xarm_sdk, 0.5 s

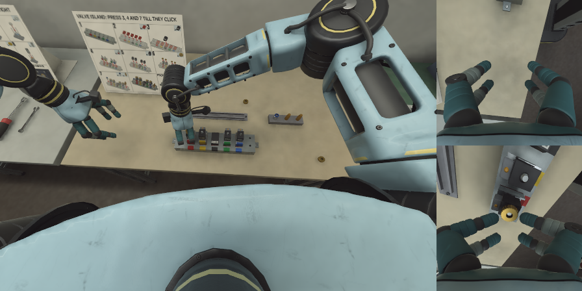R 378 100 93, -3 15 -99, -98 -21 0, 27, tips 19 -21 109, 19 22 109, -19 21 109, -19 -21 109. L 388 322 166, 0 -22 -98, -100 2 0, 58, tips 19 37 131, 19 -37 131, -19 -36 131, -19 37 131. Base. Camera 112 -3 570, 39 -4 -92, -9 -100 0
right.set_servo_cartesian([378.2, 99.7, 93.2, -179.8, 8.5, -78.1])
right.set_gripper_position(203)
right.move_thumb(18.6, -21.3, 108.6)
right.move_index(18.6, 21.6, 108.8)
right.move_middle(-18.6, 21.5, 108.9)
right.move_ring(-18.6, -21.2, 108.8)
left.set_servo_cartesian([388.0, 321.6, 165.5, -179.8, -12.5, -91.3])
left.set_gripper_position(439)
left.move_thumb(18.6, 37.1, 131.2)
left.move_index(18.6, -36.8, 131.3)
left.move_middle(-18.6, -36.3, 130.8)
left.move_ring(-18.6, 36.8, 131.0)
base.move(0.0, 0.0, 0.0)

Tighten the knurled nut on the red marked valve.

right.set_servo_cartesian([360.6, 78.4, 93.2, -179.7, 8.8, 0.1])
right.move_thumb(18.6, -21.2, 108.6)
right.move_index(18.6, 21.4, 108.9)
right.move_middle(-18.6, 21.6, 108.8)
right.move_ring(-18.6, -21.3, 108.7)
left.set_servo_cartesian([387.8, 321.6, 165.5, -179.8, -12.5, -91.3])
left.set_gripper_position(442)
left.move_thumb(18.6, 36.7, 131.1)
left.move_index(18.6, -36.6, 131.3)
left.move_middle(-18.6, -36.2, 130.7)
left.move_ring(-18.6, 37.1, 131.1)
base.move(0.2, 0.0, 0.0)
